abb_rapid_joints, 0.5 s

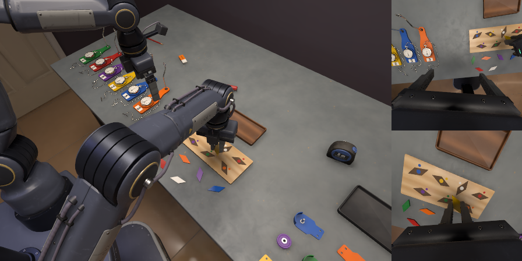R joints -28 60 -10 62 -11 67 -10, 575 2 61, 0 -1 -100, 62 -79 1, 17. L joints -15 20 -8 86 -18 77 12, 474 219 220, 0 0 -100, 0 -100 0, 110. Torso joints 474. Camera 345 -344 700, 26 55 -79, 84 -53 -9
T_ROB_R: MoveAbsJ [-28.1,60.4,-10.0,61.6,-11.1,66.8,-10.4], vmax, fine, tool0;
T_ROB_R: g_MoveTo 16.7;
T_ROB_L: MoveAbsJ [-14.8,20.3,-7.6,86.0,-17.7,77.2,12.1], vmax, fine, tool0;
T_ROB_L: g_MoveTo 110.0;
Set_torso [474.3];

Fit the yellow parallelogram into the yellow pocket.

T_ROB_R: MoveAbsJ [-30.0,74.5,-4.8,38.7,-13.9,76.6,-26.2], vmax, fine, tool0;
T_ROB_R: g_MoveTo 9.3;
